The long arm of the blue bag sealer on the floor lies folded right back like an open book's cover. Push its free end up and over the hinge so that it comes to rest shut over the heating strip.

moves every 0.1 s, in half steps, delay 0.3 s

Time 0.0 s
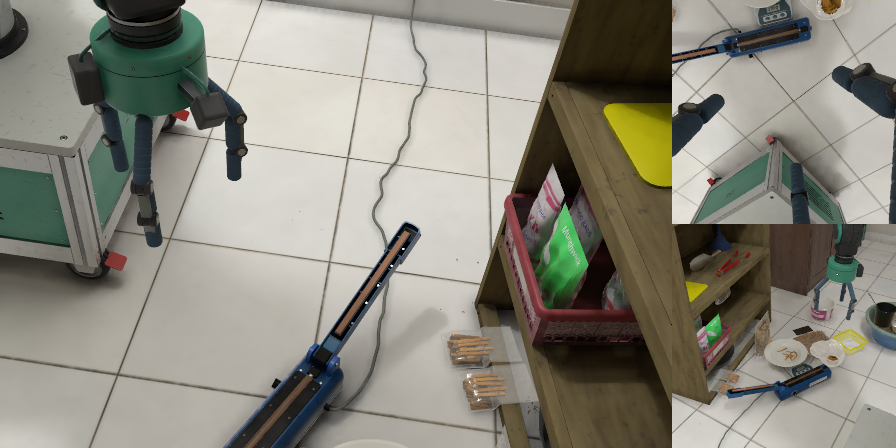C545 R469643402504600498495498400128e443447434

hold
R511504508494496496500
R528512522481492489500
R546522538473488484500
R563528550470484483500
R572534559471482485500
R575536562474482486500
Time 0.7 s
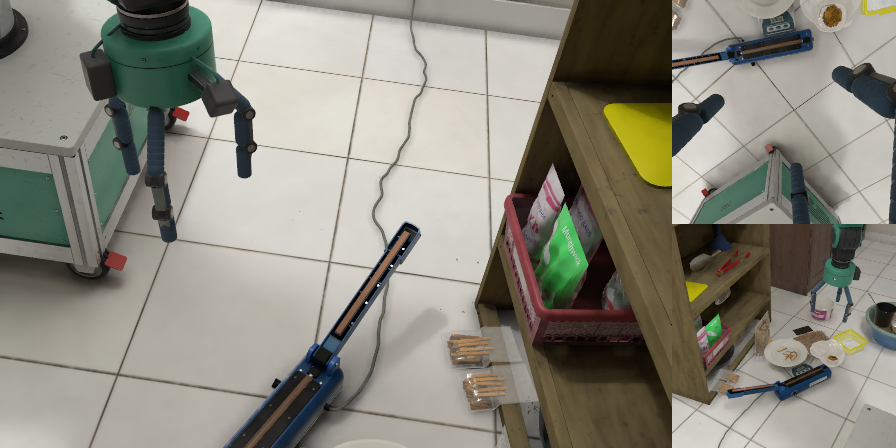C545 R477647408512598485501485401128e447449439

R575538562476482487500
R577538561478482491500
R575540562481482491500
R574542564481482493500
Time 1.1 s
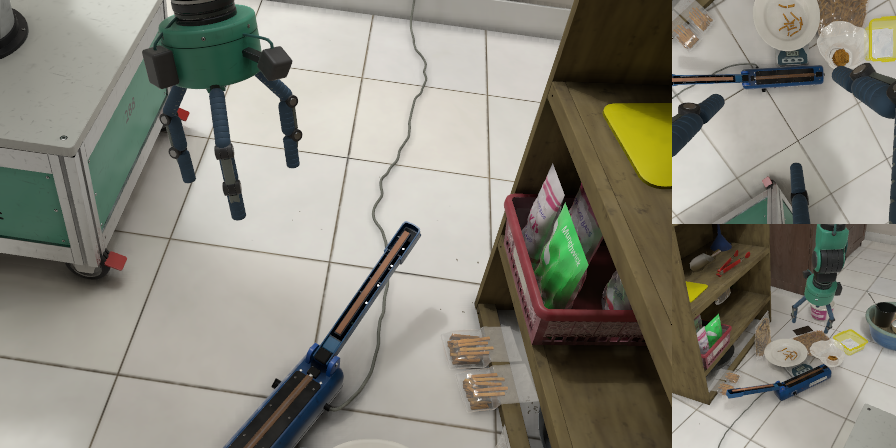C545 R491653419523593471511468406128e462458451

R574544564481482493500e566564571
R574546563484484494500e564564565
R571548562488484497500
R570550560488484497500
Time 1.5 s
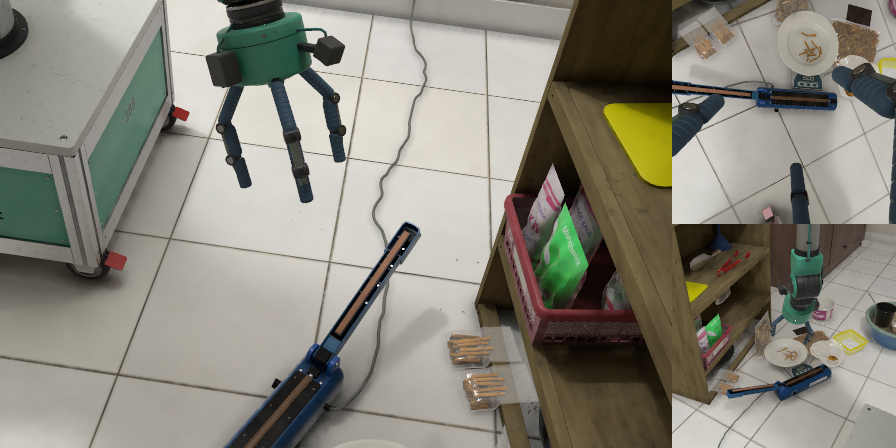C545 R507662433530587462521455413128e476471466

R570552560488486499500
R567556559489488501500
R567556557491490500500
R564562556493490499500
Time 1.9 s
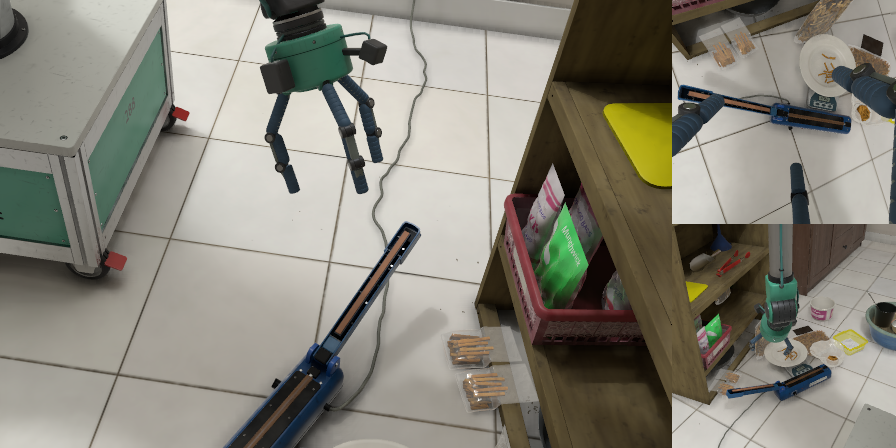C545 R522674446536583457529447421128e487485481

R561566555496492500500
R557570551496494500500
R553574546496494500500
R546582542498494501500
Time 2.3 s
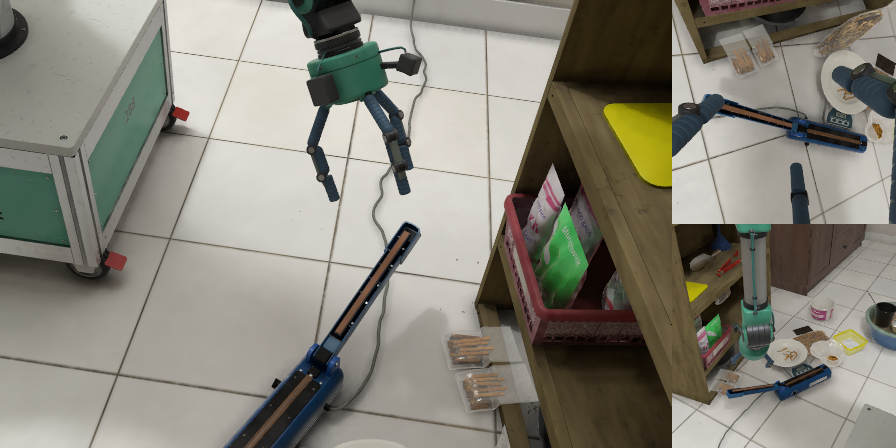C545 R536687458538581455535442426128e494500495

R536582534500496500500
R526578523
R516566515499498498500
R508552507
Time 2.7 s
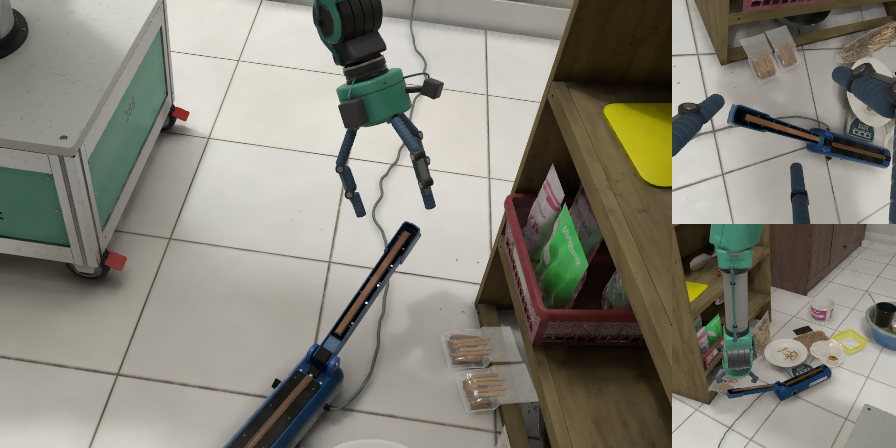C545 R546704467538580454537441429128e495519505

R502532504
R502512499502498499500
hold
R502498499
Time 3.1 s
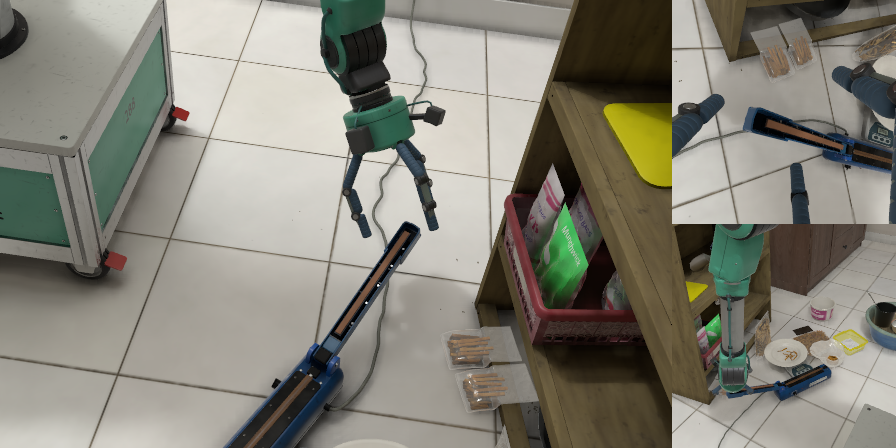C545 R548716469539580454538440429128e494532508

hold
hold
R500522496
R499544494
R495554489
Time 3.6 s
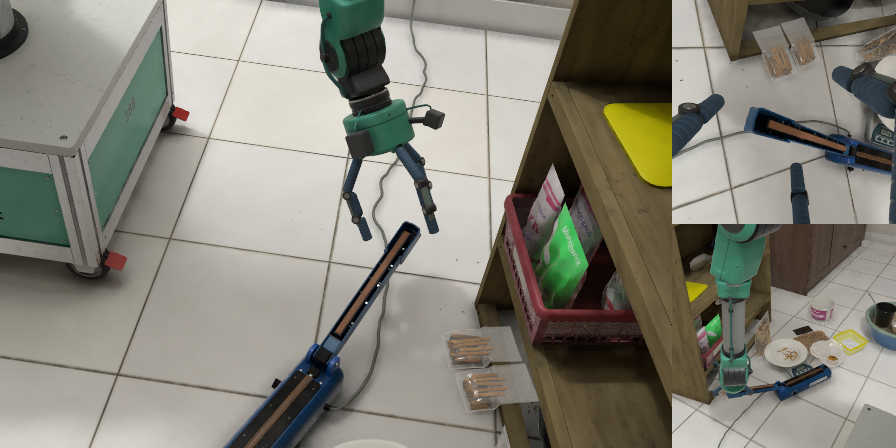C545 R548716469539580454538441429128e493532507

R496546486
R491538485
R490524483
R489508481
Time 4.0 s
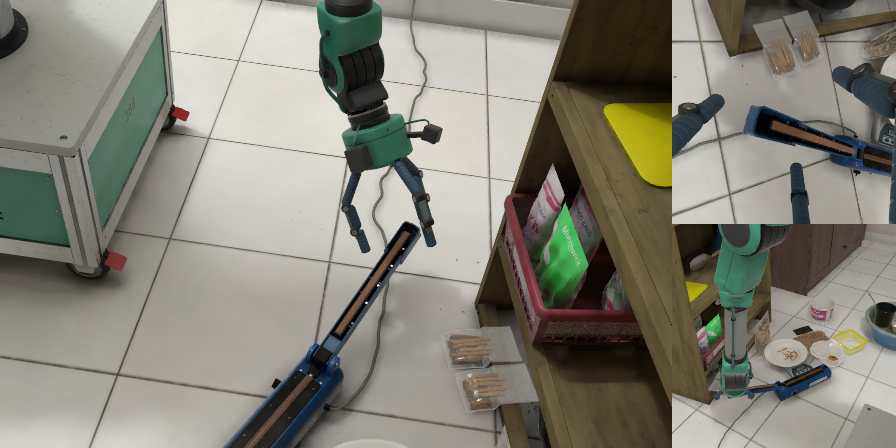C545 R548725467539580454538441429128e490543506

R487496482
R491482485
R493476490
R494468492
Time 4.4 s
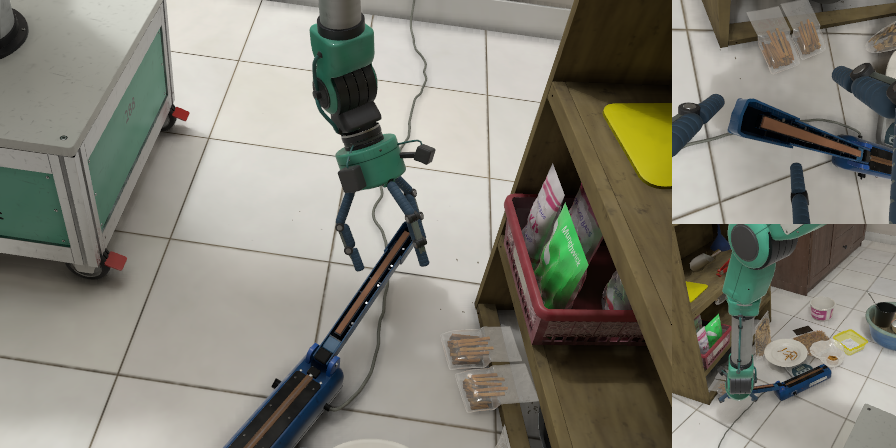C545 R546729463539580454538441429128e488546503

R492462488
R491456485
R488450479
R483442473
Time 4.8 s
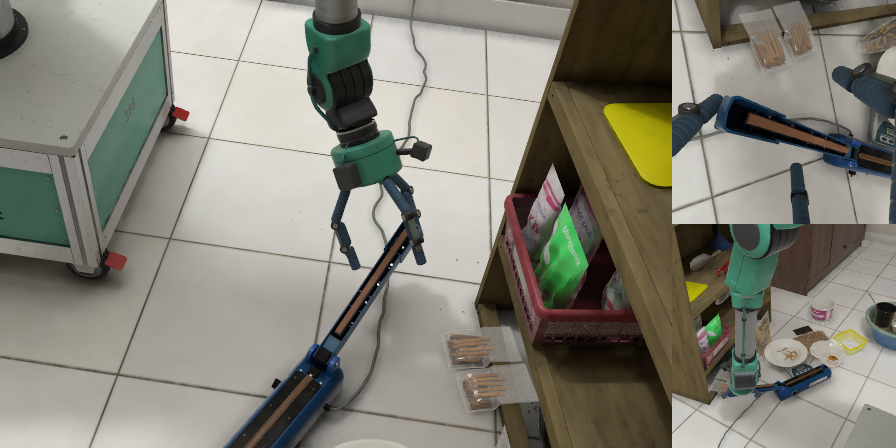C545 R544724461540580454538441429128e490538500

R479436465
R473434457
R467432449
R461430441499502503500
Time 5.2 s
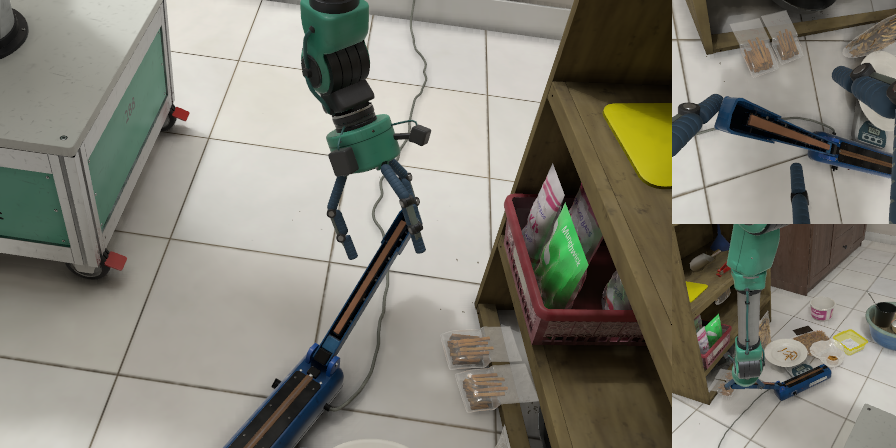C545 R541712456540580455538441429128e490525494

R458432434497502504500e493428442
R455436428495502504500
R452444425496502506500
R448452423498502505500
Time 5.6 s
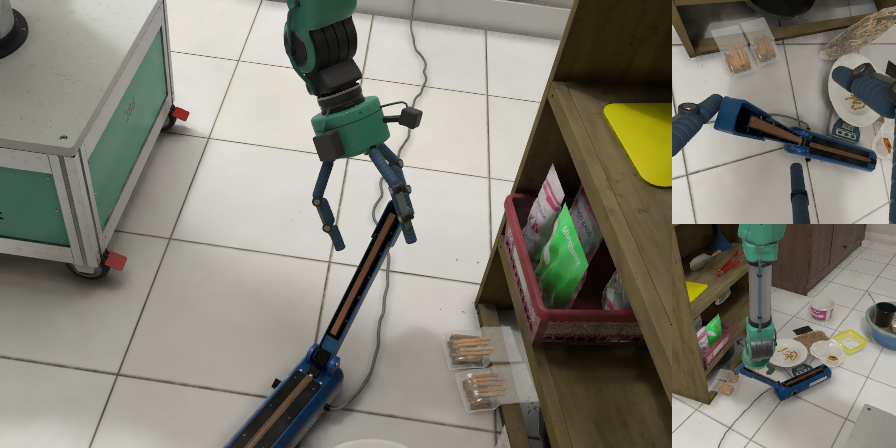C545 R534697445539580455538441429128e488509483

R449458420498502505500
R446468417496502506500
R444478414496502506500
R443488412498502505500
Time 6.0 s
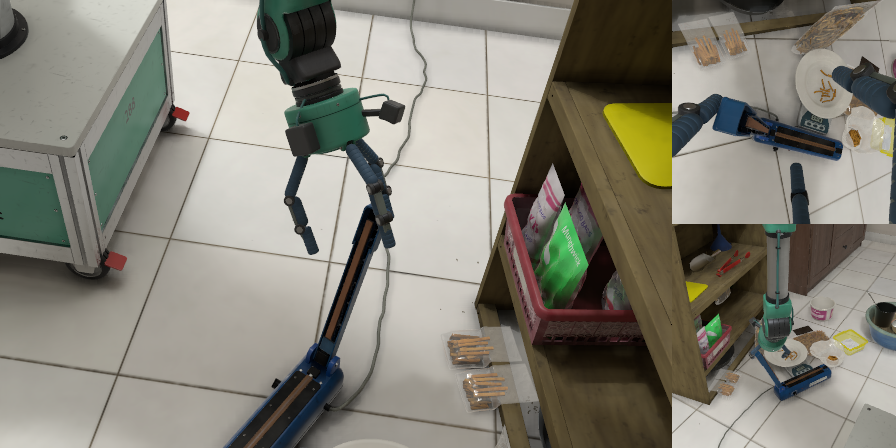C545 R524685428537580453540441430128e482498468

R444496414498502505500
R444502414497502504500
R445508415497502504500
R451514424
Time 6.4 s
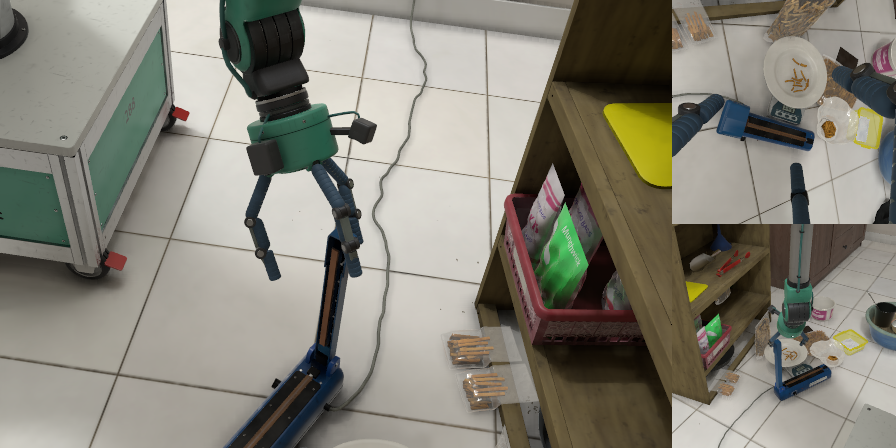C545 R511681410533581452542442430128e472494453

R459518435
R464520451
R473514462498502501500
R486508480
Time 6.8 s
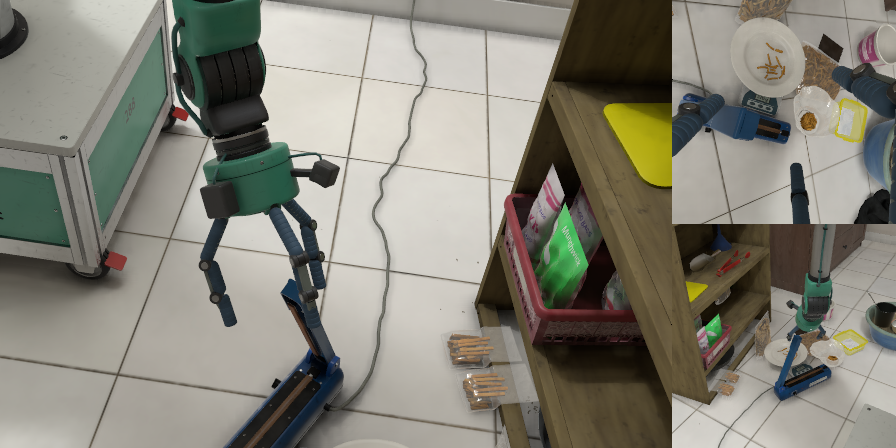C545 R501684392531581451543442431128e462498441

R495502494498500501500
hold
hold
hold
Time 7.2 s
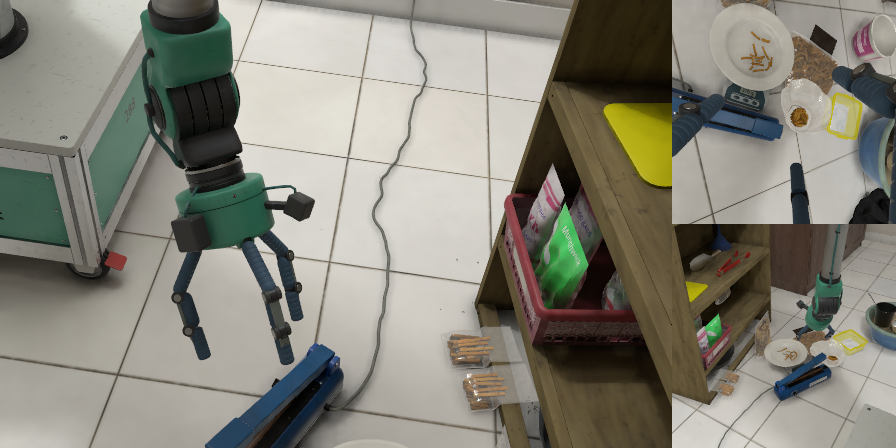C545 R496686386531581450542442431128e459500437

hold
hold
R497484508
R493466514
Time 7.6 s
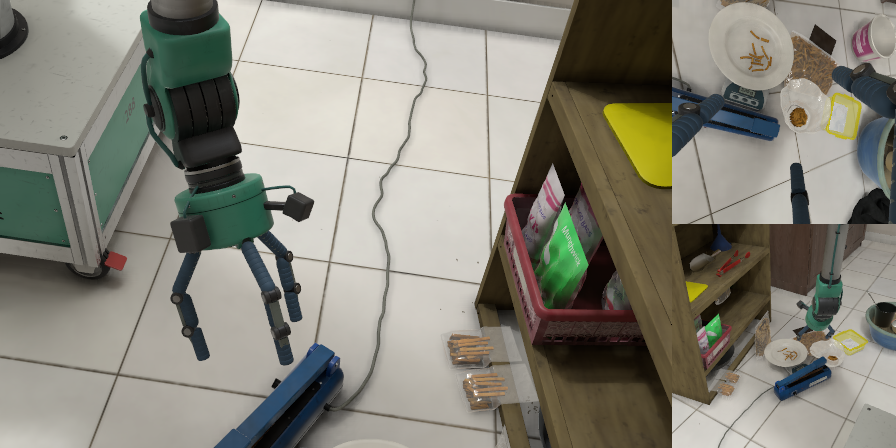C545 R496686386530581450543441431128e459500437

R489450519
R486444522
R485440525
R487444524
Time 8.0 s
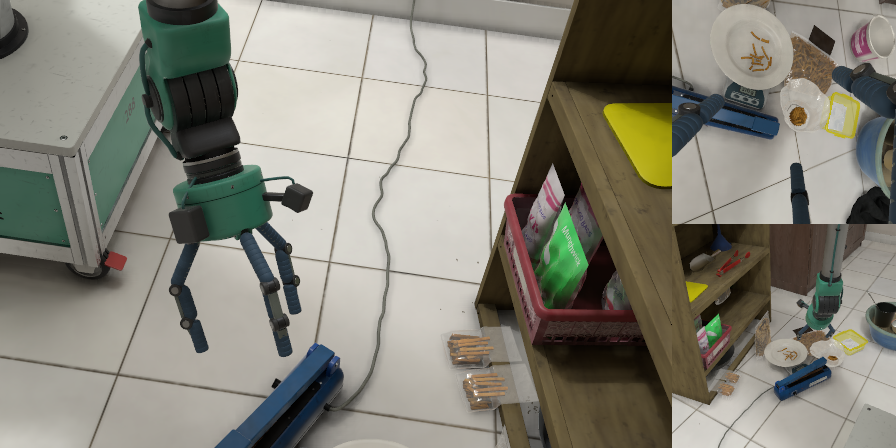C545 R494680388531581450543441431128e459494438

R489454519
R493468512
R496484506
hold
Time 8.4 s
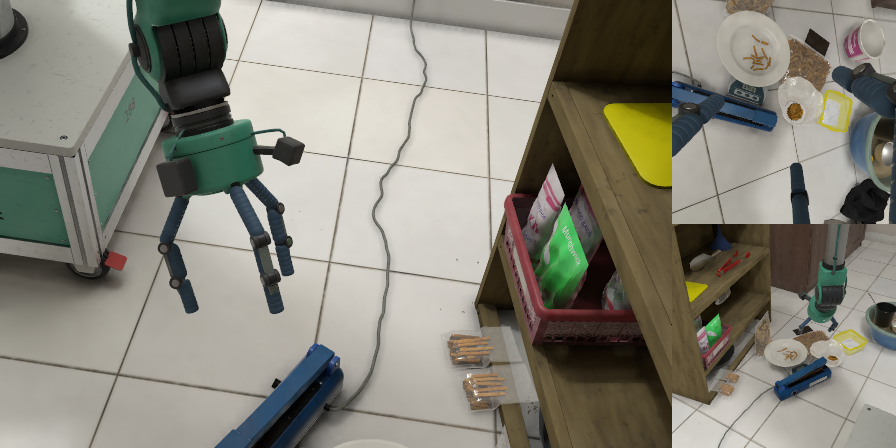C545 R492668393531581450543441431128e459481440

hold
hold
hold
hold
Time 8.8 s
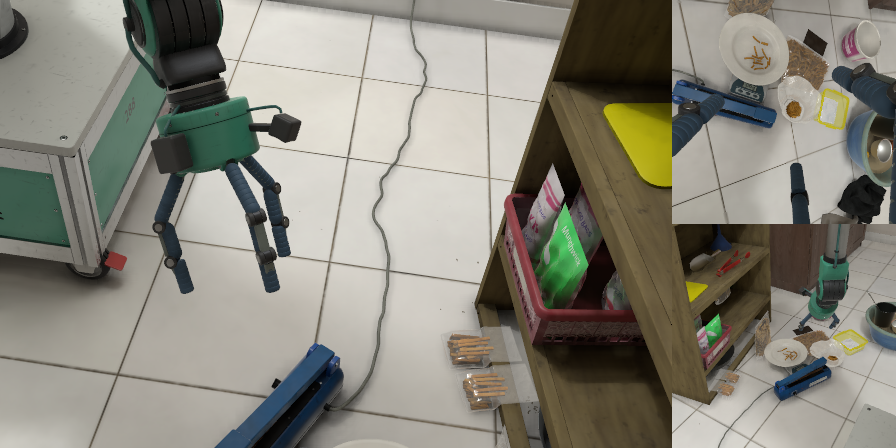C545 R491666394530581450543441431128e459479441

hold
hold
hold
hold
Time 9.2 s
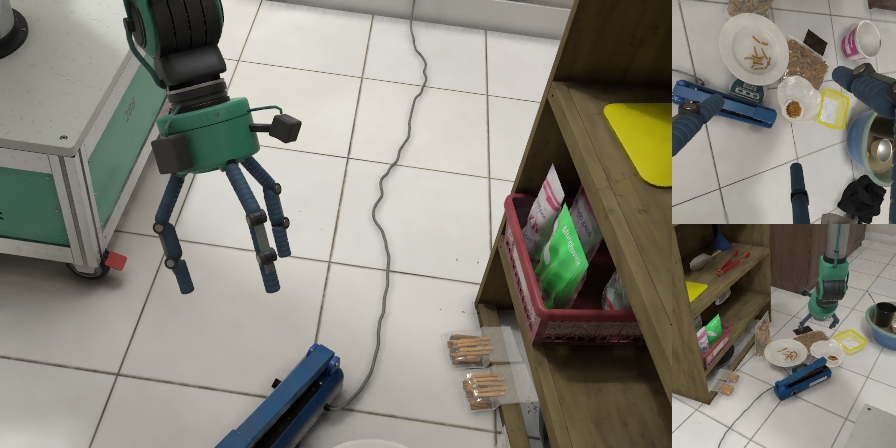C545 R491666394530581450543441431128e459479441

hold
hold
hold
hold
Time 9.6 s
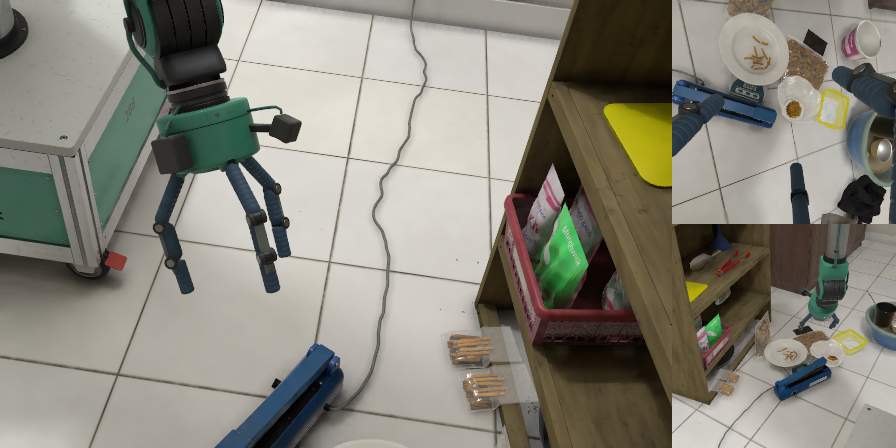C545 R491666394530581450543441431128e459479441

done
